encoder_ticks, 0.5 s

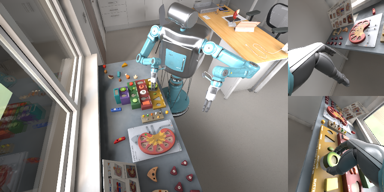R joints 33 21 -54 131 10 -97 43, 393 -49 64, -1 0 -100, 94 33 -1, 53, tips 15 11 124, 24 78 125, 6 80 126. L joints 42 82 -18 125 64 -83 52, 459 406 243, 0 0 -100, -96 -26 0, 96, tips 15 12 123, 21 -106 124, 4 -106 125. Torso joints 269. Base. Camera 1118 420 1032, -47 -39 -79, -60 80 -4
2425,2290,1436,3535,2157,940,2540,53,15,11,124,24,78,125,6,80,126,2523,2983,1842,3467,2774,1106,2634,96,15,12,123,21,-106,124,4,-106,125,269,0,0,2048

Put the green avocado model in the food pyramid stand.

2409,2299,1429,3522,2144,970,2540,38,15,23,123,24,73,125,6,74,125,2523,2983,1842,3467,2774,1107,2635,96,15,12,123,21,-106,124,4,-106,125,269,0,0,2048
